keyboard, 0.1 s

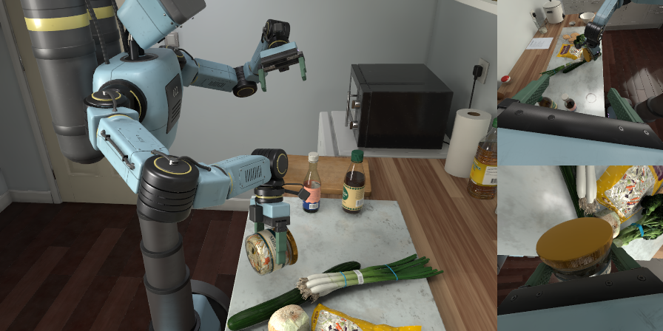R 32 628 753, -1 92 -39, 43 -35 -84, 93. L 92 345 1177, 4 53 -85, -95 29 13, 110. Camera 751, -1 47 88, 100 3 0

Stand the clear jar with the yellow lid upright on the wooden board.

R> a2 r6 w14 i1 q1 l1 x10
